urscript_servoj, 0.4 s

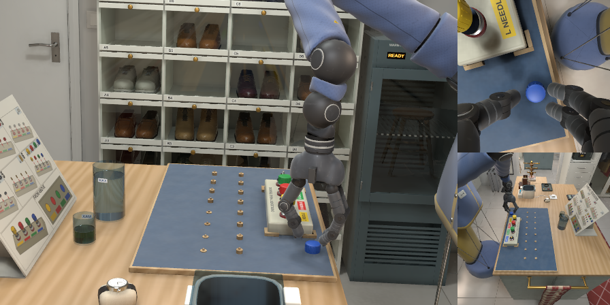R joints 121 8 -113 132 -56 12 47, 467 71 58, -1 0 -100, -96 28 0, 36, tips 0 -30 177, 15 28 178, -15 29 178. Torso joints 637. Camera 563 1376 610, 6 -96 -29, -100 -8 4
servoj([2.1145, 0.1439, -1.9792, 2.3092, -0.9846, 0.2008, 0.8252])
rq_move(194)
set_thumb([0.000, -0.030, 0.177])
set_index([0.015, 0.028, 0.178])
set_middle([-0.015, 0.029, 0.178])
set_torso([0.637])

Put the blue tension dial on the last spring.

servoj([2.0862, 0.1313, -2.0001, 2.3070, -0.9802, 0.1626, 0.8248])
rq_move(195)
set_index([0.015, 0.029, 0.179])
